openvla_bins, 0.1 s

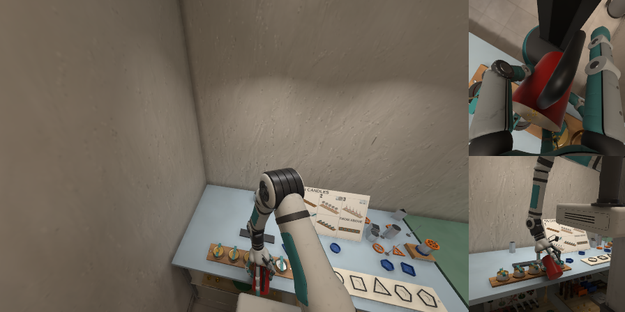R 135 589 781, 13 98 13, -80 3 60, 76, tips 0 -46 146, 99 -33 140, 26 37 146, -27 39 146, -89 -29 145. Base. Camera 1854, 0 -81 -59

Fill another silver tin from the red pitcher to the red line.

128 128 128 128 128 128 100 128 128 128 128 128 128 128 128 128 128 128 128 128 128 128 128 128 128
